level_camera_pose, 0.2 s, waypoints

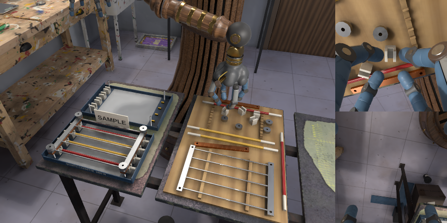R -420 493 1440, 0 100 0, 63 0 -77, 195, tips 0 -110 179, 109 0 179, 0 109 179, -109 0 179. L 234 652 823, 0 100 0, -99 0 -15, 41, tips 0 30 179, 29 0 178, 1 -30 179, -30 0 179. Camera 730, 0 65 76, 100 1 0
R395623610500600500563500423195t500500500i500500500m500500500r500500500 L559663456500600500401500485041t500500500i500500500m500500500r500500500

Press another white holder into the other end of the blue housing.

L559667456500600500401500486041t500499500
